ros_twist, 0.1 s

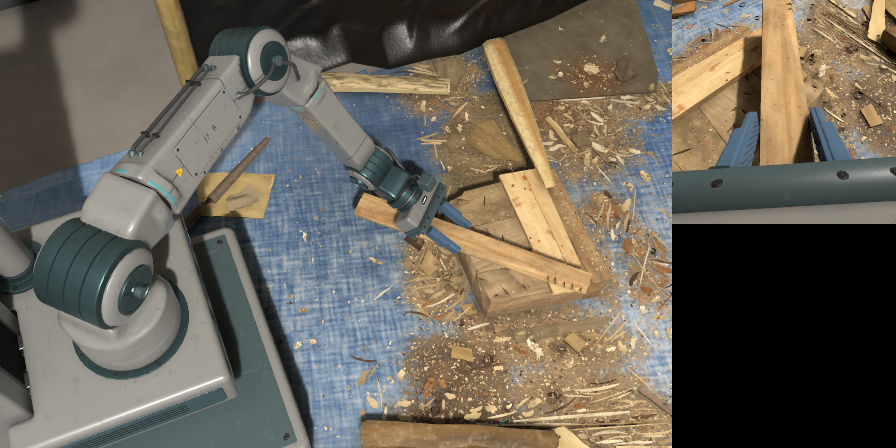R 646 79 165, 58 -60 -54, -72 -69 -1, 48. Camera 217 -480 1374, 16 48 -86, 93 -36 -3

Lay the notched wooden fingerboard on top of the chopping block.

twist: {linear: {x: 0.230, y: -0.015, z: -0.006}, angular: {x: -0.02, y: -0.03, z: 0.20}}
gripper: {position: 0.038}
